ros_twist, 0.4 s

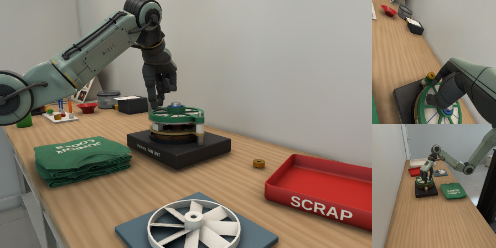R 638 -108 142, 0 1 -100, 91 41 0, 17, tips 19 29 148, 20 79 149, 8 52 89, -13 48 79. Base. Camera 81 -676 269, 75 62 -24, 63 -77 -2

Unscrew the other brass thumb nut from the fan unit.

twist: {linear: {x: 0.059, y: 0.054, z: 0.000}, angular: {x: 0.00, y: 0.00, z: 0.00}}
gripper: {position: 0.020}
thumb: {thumb_x: 0.000, thumb_y: 0.000, thumb_z: 0.000}
index: {index_x: -0.001, index_y: 0.008, index_z: 0.000}
middle: {middle_x: 0.000, middle_y: 0.000, middle_z: 0.000}
ring: {ring_x: 0.000, ring_y: 0.000, ring_z: 0.000}
cmd_vel: {linear: {x: 0.000, y: 0.000}, angular: {z: 0.000}}
